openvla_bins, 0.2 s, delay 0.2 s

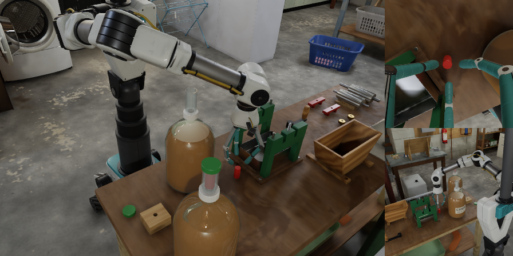R 153 101 996, -3 81 59, -90 -28 33, 43, tips 0 -28 200, 24 14 199, -24 14 199. Camera 750, 2 -81 -59

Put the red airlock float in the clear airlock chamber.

129 131 131 128 128 128 59 128 129 128 128 127 128 129 127 128
